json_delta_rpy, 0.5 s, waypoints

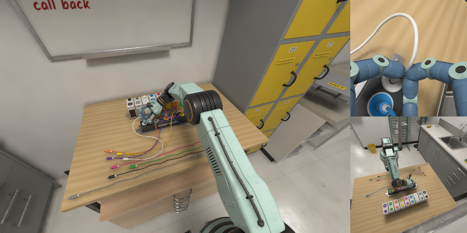R 633 197 85, -7 80 -59, 100 10 1, 2, tips 0 -13 132, 5 2 132, -6 6 131. Base. Camera 46 184 647, 68 -23 -70, -32 -95 0

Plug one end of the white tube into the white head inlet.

{"arm": {"position": {"x": 1.3, "y": -2.5, "z": -22.0}, "rotation": {"roll": 0.1, "pitch": -0.2, "yaw": 0.1}, "grip": 0.09, "thumb": {"thumb_x": 0.0, "thumb_y": 20.0, "thumb_z": -15.0}, "index": {"index_x": -24.0, "index_y": -12.9, "index_z": -24.4}, "middle": {"middle_x": 20.0, "middle_y": -14.0, "middle_z": -21.0}}, "base": {"forward": -0.3, "left": 0.1, "turn_left": 0.0}}
